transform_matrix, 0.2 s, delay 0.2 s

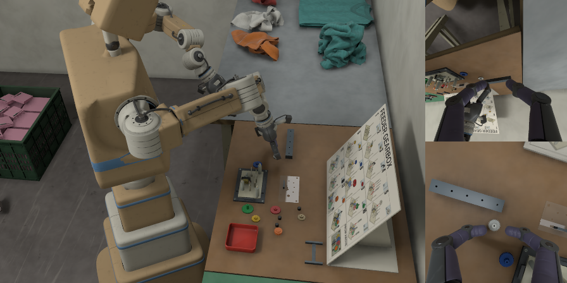R 487 -76 28, 29 -8 -95, -25 -97 0, 29, tips 0 -23 130, 0 22 131. L 409 113 108, 46 -46 -76, 71 71 0, 35, tips 0 26 146, 0 -25 147. Base. Camera -66 -1200 1196, 21 72 -66, 94 -33 -7
right matrix: 0.924 -0.246 0.291 0.487 -0.234 -0.969 -0.077 -0.076 0.301 0.003 -0.954 0.028; gripper: 0.029; thumb: 0.000 -0.023 0.130; index: 0.000 0.022 0.131
left matrix: -0.538 0.707 0.459 0.409 0.540 0.707 -0.456 0.113 -0.647 0.002 -0.762 0.108; gripper: 0.035; thumb: 0.000 0.026 0.146; index: 0.000 -0.025 0.147
base: 0.000 0.000 0.000

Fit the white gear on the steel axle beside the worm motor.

right matrix: 0.923 -0.238 0.303 0.488 -0.226 -0.971 -0.074 -0.076 0.311 0.000 -0.950 0.024; index: 0.000 0.023 0.131
left matrix: -0.538 0.707 0.459 0.409 0.541 0.707 -0.456 0.113 -0.647 0.003 -0.763 0.108; gripper: 0.034
